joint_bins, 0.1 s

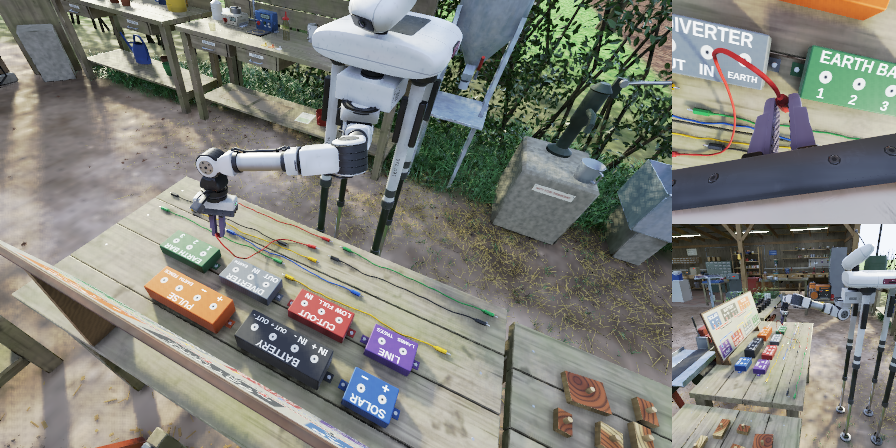R joints -22 109 100 98 -95 -77 -99, 755 -223 152, 21 4 -98, 40 -91 5, 12. Torso joints 662. Base. Camera 1208 311 854, -67 -24 -71, -42 90 9

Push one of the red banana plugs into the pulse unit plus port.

120 124 127 130 146 130 140 1 128 128 128 128
